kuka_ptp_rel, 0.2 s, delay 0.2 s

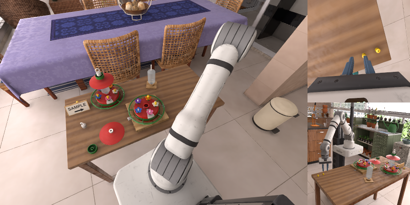R joints 65 45 95 1 40 -40, 309 -521 60, 1 0 -100, -42 -91 0, 28. Torso joints 476. Base. Head -31 52. Camera -12 111 740, 53 -32 -79, -51 -86 0

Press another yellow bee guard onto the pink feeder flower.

PTP_REL {A1 0.31, A2 0.50, A3 -0.87, A4 0.02, A5 0.37, A6 -0.32}
